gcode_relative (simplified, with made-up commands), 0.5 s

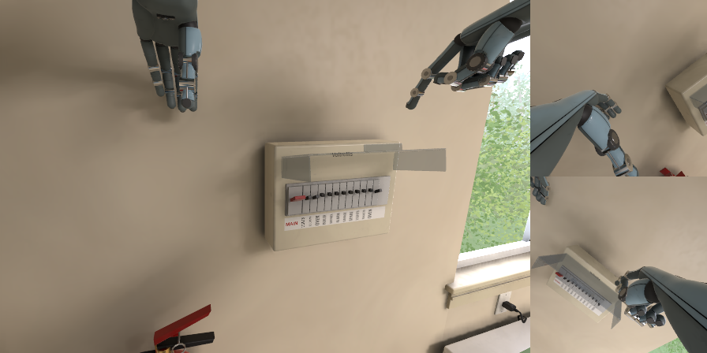R 393 -432 1670, 5 0 -100, 100 2 5, 0, tips 34 119 86, 32 167 127, 6 62 69, -9 58 65, -21 57 59. L 523 -28 1671, 0 0 -100, -100 0 0, 108, tips 16 -23 126, 25 -155 127, 7 -155 127, -11 -156 122, -28 -156 103. Camera 103 -27 1643, 93 -28 -23, -29 -96 0

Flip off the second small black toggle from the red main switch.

T1 G91 G1 X-49.9 Y36.4 Z-81.0 A-0.1 B-12.9 C6.1 S0.0
T1 M100 (ring) 0.1 0.0 -1.8
T1 M100 (little) -0.3 0.2 -1.3
T2 G91 G1 X-0.3 Y-0.7 Z-0.2
